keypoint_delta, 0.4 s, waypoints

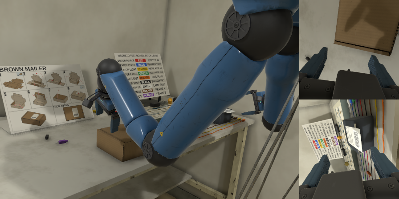R 530 330 1449, -64 38 66, 27 93 -27, 94. L -129 328 980, -5 89 45, 64 38 -67, 94. Base. Camera 467, 2 23 97, 100 -9 0

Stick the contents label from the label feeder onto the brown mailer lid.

R483586522512472488465408536 L500501500 B500500500
